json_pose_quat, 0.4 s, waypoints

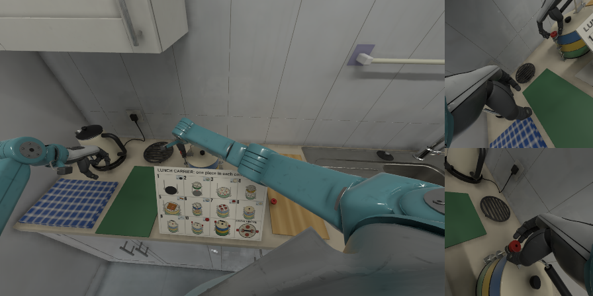R 643 -93 189, 0 1 -100, 100 -4 0, 35, tips 15 21 125, 24 71 126, 7 72 126. L 609 208 262, 0 0 -100, -82 57 0, 30, tips 15 -16 124, 15 -78 125, 6 -44 74. Base. Head -26 45. Camera 98 -36 722, 64 -31 -70, -44 -90 0
{"right": {"position": [0.643, -0.093, 0.189], "rotation": [0.002, -0.721, -0.693, -0.004], "gripper": 0.035, "thumb": [0.015, 0.021, 0.125], "index": [0.024, 0.071, 0.126], "middle": [0.007, 0.072, 0.126]}, "left": {"position": [0.609, 0.208, 0.262], "rotation": [0.001, 0.462, -0.887, 0.002], "gripper": 0.030, "thumb": [0.015, -0.016, 0.124], "index": [0.015, -0.078, 0.125], "middle": [0.006, -0.044, 0.074]}, "base": [0.000, 0.000, 0.000], "head": [-0.451, 0.782]}

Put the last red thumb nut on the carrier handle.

{"right": {"position": [0.643, -0.093, 0.201], "gripper": 0.037, "index": [0.024, 0.072, 0.125], "middle": [0.007, 0.073, 0.126]}, "head": [-0.449, 0.782]}
